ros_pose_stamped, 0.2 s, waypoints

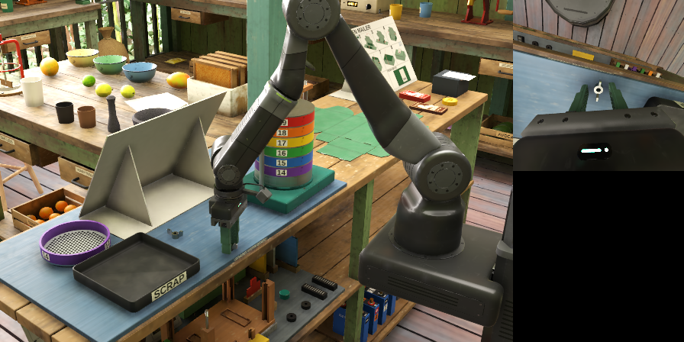R 459 199 29, 0 0 -100, -23 97 0, 38. Camera -261 1218 796, 49 -77 -42, -84 -54 0
pose: {position: {x: 0.4585, y: 0.1990, z: 0.0292}, orientation: {x: -0.115, y: 0.993, z: -0.001, w: 0.000}}
gripper: {position: 0.0383}

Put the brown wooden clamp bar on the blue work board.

pose: {position: {x: 0.4587, y: 0.1994, z: 0.0343}, orientation: {x: -0.115, y: 0.993, z: 0.000, w: 0.001}}
